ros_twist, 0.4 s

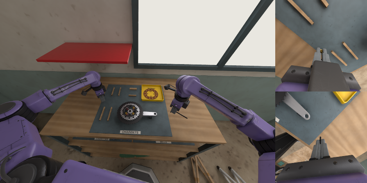R 470 -129 124, 0 0 -100, 89 -45 0, 4. L 507 378 50, 0 -1 -100, -72 -69 1, 9. Base. Head 13 46. Camera 129 18 599, 68 15 -72, 22 -98 0

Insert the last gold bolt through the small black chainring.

right_twist: {linear: {x: 0.000, y: 0.000, z: 0.000}, angular: {x: 0.00, y: 0.00, z: 0.00}}
right_gripper: {position: 0.000}
left_twist: {linear: {x: -0.038, y: -0.183, z: 0.088}, angular: {x: 0.01, y: 0.01, z: 1.74}}
left_gripper: {position: 0.000}
cmd_vel: {linear: {x: 0.000, y: 0.000}, angular: {z: 0.000}}
head: {pan: 0.00, tilt: 0.00}
